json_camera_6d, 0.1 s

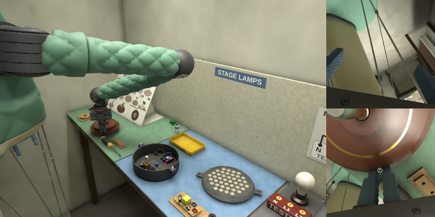R -335 120 1301, 1 91 40, 99 -6 11, 8. L -730 214 1249, 50 86 -13, 85 -52 -13, 110. Base. Camera 679, -2 -91 -41
{"right": {"position": [-0.335, 0.120, 1.301], "rotation": [-0.130, -0.400, 0.907, 0.991, -0.065, 0.114], "gripper": 0.008}, "left": {"position": [-0.730, 0.214, 1.249], "rotation": [0.176, 0.046, 0.983, 0.848, -0.515, -0.127], "gripper": 0.110}, "base": [0.000, 0.000, 0.000]}

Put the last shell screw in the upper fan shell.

{"right": {"position": [-0.335, 0.124, 1.303], "rotation": [-0.130, -0.400, 0.907, 0.991, -0.065, 0.113], "gripper": 0.007}, "left": {"position": [-0.730, 0.214, 1.249], "rotation": [0.176, 0.045, 0.983, 0.847, -0.515, -0.128], "gripper": 0.110}, "base": [0.000, 0.000, 0.000]}
